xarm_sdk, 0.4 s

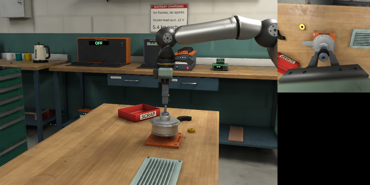R 601 73 162, 0 0 -100, -13 99 0, 35. Camera 418 1104 406, 26 -94 -21, -96 -27 0
arm.set_servo_cartesian([600.6, 72.9, 162.3, -179.9, -0.1, -172.8])
arm.set_gripper_position(269)

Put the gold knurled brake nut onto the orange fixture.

arm.set_servo_cartesian([600.5, 72.5, 157.6, -179.9, -0.1, -172.8])
arm.set_gripper_position(0)
